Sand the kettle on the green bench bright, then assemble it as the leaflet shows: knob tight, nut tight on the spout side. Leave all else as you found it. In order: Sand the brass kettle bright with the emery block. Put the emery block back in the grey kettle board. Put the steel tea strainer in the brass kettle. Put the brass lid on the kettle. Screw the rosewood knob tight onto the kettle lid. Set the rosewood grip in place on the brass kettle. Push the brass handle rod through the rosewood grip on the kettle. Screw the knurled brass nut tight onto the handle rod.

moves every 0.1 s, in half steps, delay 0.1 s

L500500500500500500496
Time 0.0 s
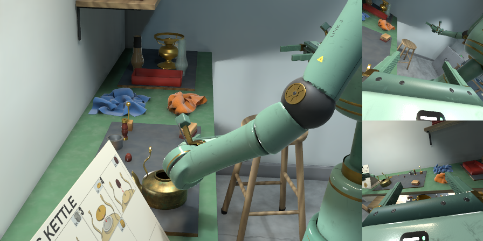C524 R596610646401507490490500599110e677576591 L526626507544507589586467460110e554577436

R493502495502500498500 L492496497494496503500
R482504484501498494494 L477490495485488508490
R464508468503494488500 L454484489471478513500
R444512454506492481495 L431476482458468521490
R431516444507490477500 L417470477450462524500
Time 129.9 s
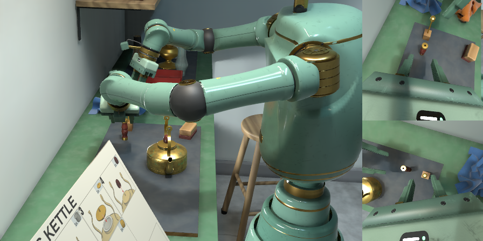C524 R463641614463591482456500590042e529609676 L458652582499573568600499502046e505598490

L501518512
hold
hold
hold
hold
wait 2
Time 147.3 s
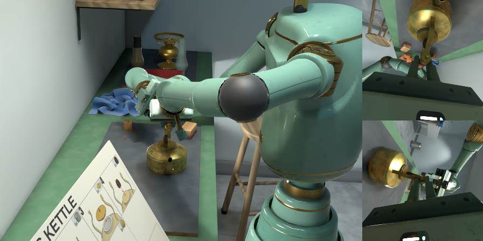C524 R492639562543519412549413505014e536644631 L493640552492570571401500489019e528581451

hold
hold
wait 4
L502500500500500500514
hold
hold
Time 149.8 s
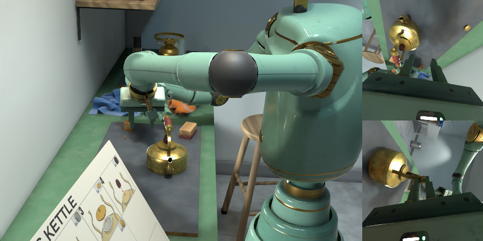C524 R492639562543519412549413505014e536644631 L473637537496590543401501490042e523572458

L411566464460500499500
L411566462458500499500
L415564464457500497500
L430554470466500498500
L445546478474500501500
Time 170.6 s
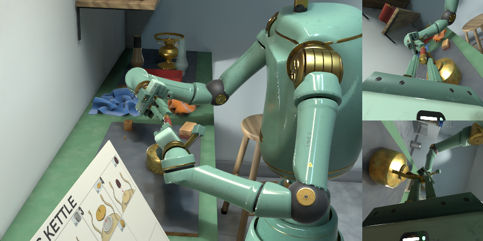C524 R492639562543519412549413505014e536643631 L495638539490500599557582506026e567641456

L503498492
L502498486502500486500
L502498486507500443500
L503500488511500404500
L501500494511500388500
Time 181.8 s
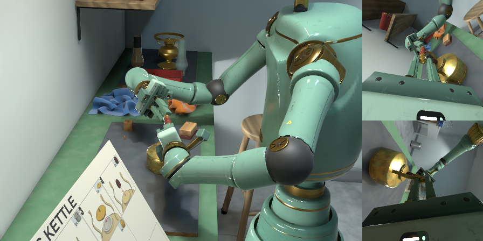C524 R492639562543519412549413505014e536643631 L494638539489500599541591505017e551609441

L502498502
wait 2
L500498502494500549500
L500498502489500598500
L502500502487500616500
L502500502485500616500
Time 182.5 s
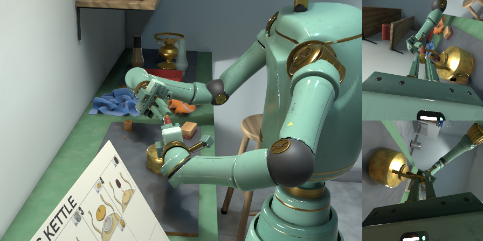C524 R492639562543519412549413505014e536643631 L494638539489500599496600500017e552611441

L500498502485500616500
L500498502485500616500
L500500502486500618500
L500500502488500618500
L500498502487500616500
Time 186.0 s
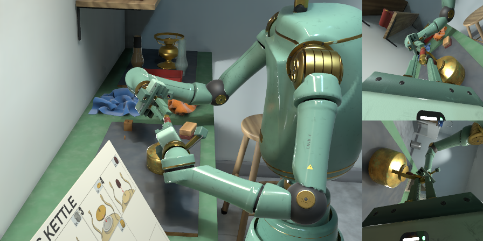C524 R492639562543519412549413505014e536643631 L494638539490500599548588505026e568643458

L502500486505500455500
L503500488509500418500
L503500494510500400500
L502498498512500396500
L500498500512500396500
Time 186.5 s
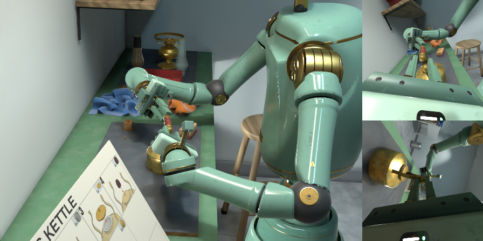C524 R492639562543519412549413505014e536643631 L495638536490500599594534510026e568639454

L500500500512500398500
L502500500512500396500
L502498500512500396500
L500498500512500398500
L500498502511500404500
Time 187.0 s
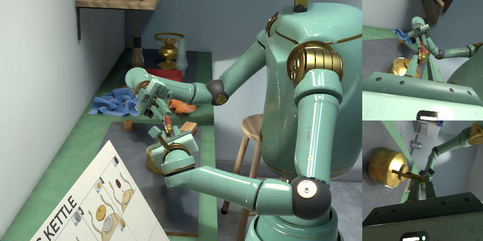C524 R492639562543519412549413505014e536643631 L495638536490499599580441508026e566633450

L501498508505500439500
L500500514501500478500
L500500514
L499498512500500502474
L501498508
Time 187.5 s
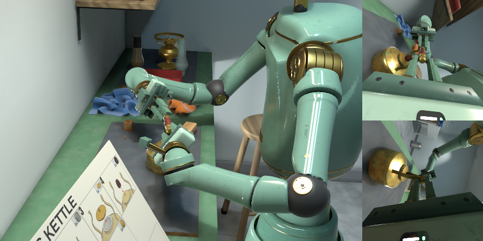C524 R492639563543519412549413505014e536643631 L494638539490500599561421506017e564632449

hold
hold
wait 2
L500498502495500543500
L500498502490500586500
L500498502490500602500
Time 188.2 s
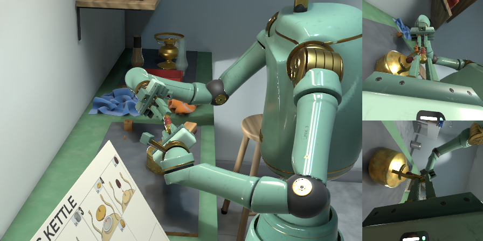C524 R492639563543519412549413505014e536643631 L494638539490500599582443509017e564634451

L500498502490500602500
L502500502488498602500
L502500504488498604500
L500498504488500604500
L500498502488502602500
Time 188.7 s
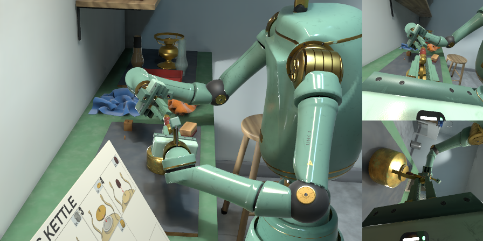C524 R492639563543519412549413505014e536643631 L495638539489500599596526511017e567639454

L500498502488500604500
L500500502489500598500
L500500502493500561500
L500500502499500522500
hold
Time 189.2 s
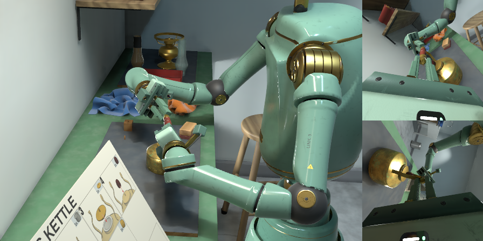C524 R492639563543519412549413505014e536643631 L495638539489500599553585506017e568643458

hold
L500498500500500500514
L500498500500500500507
hold
hold
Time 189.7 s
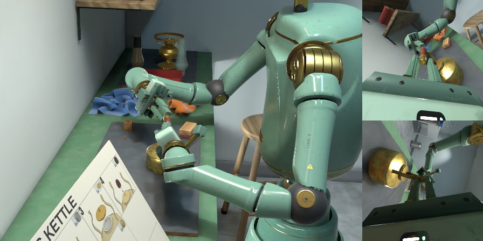C524 R492639563543519412549413505014e536643631 L494638539489500599553585506023e568643458

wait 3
L503500494
L502500486501500494505
L502500484505500455500
L503498488510500412500
L503498494512500394500
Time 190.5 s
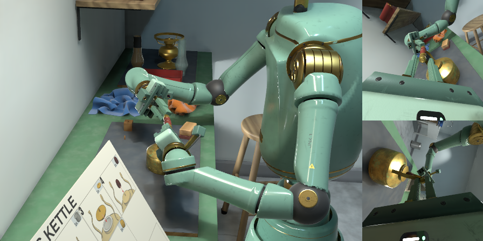C524 R492639563543519412549413505014e536643631 L495638537489500599565576507028e569642457

L502498498514500392500
L500500500514500392500
L500500500512500392503
L502498500511500390500
L502498500513500390495
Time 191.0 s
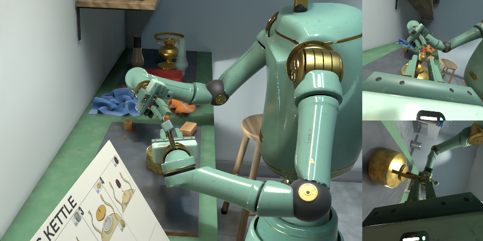C524 R492639563543519412549413505014e536643631 L495638536489500599596474510031e566635451

L502500500513500390500
L500500500512500392500
L500498500512500392500
L500500502510500398500
L501500508507500437500
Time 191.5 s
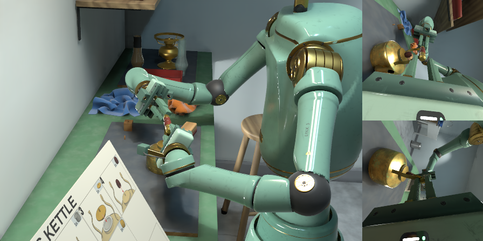C524 R492639563543519412549413505014e536643631 L495638536489500599527404503026e563628446

L500498514503500477500
L500498514
L499498512500500502474
hold
hold
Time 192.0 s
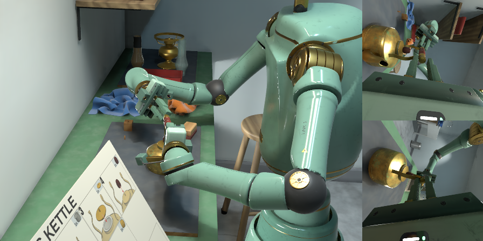C524 R492639563543519412549413505014e536643631 L494638539489500599508400501016e562629447

hold
hold
L502498504500500500500
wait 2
L502498502495500545500
L502498502490500590500
L500498504488500608500
L500498502489500610500
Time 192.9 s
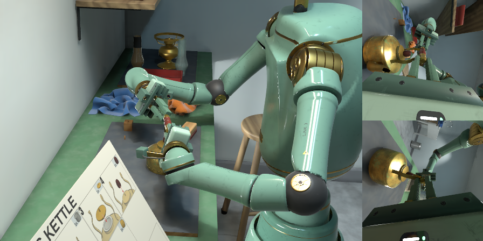C524 R492639563543519412549413505014e536643631 L495638539489500599548413505018e564632449

L500498502489500610500
L500498502487500610500
L502498504486500608500
L502498504488500608500
L502498502489500610500
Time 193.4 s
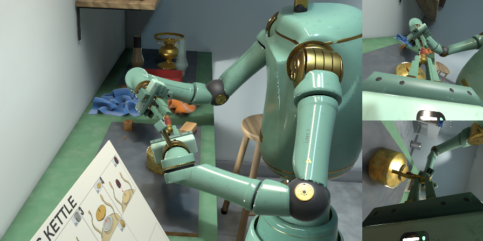C524 R492639563543519412549413505014e536643631 L494638539489500599598485511018e566638453

L500500502487500610500
L500500502486500608500
L500500502488500602500
L500500502493500563500
L500498500499500522500
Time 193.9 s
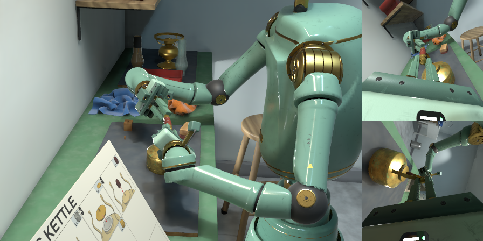C524 R492639563543519412549413505014e536643631 L495638539489500599561579506017e568643458

hold
L500498500500500502500
hold
hold
L500498500500500500515
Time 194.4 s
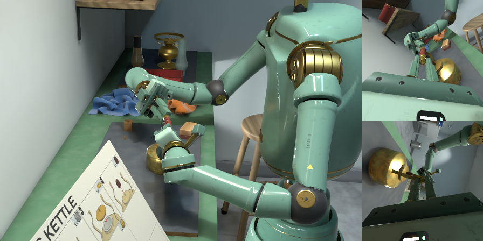C524 R492639563543519412549413505014e536643631 L494638539490500599557582506017e568643458

L500498500500500500507
hold
L502500502
hold
hold
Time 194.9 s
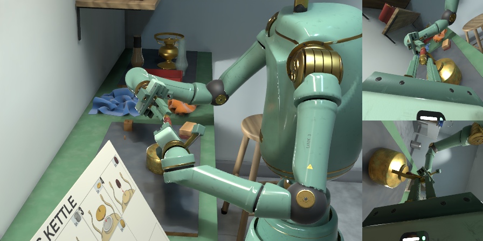C524 R492639563543519412549413505014e536643631 L494638539490500599557582506024e568643458

hold
L501500492
L502500484501500494505
L504498483505500457500
L503498490509500418497
L501500494511500402500
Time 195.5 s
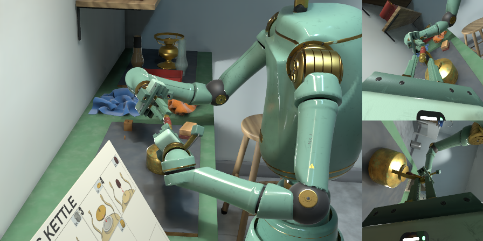C524 R492639563543519412549413505014e536643631 L495638537489500599574567508028e568641456

L502498498512500398500
L502498500512500398500
L500498500510500400500
L500500500510500398500
L502500500512500398500e490472479
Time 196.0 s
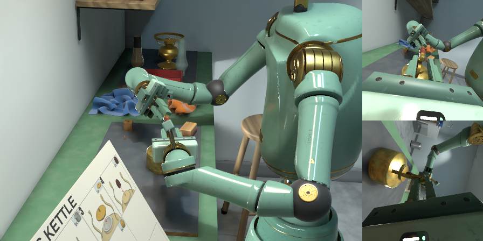C524 R492639563543519412549413505014e536643631 L495638536489500599599488511026e567637452

L502500500512500398500
L500498500510500398500
L500498500510500398500
L502498502511500406500
L501500508507498441500
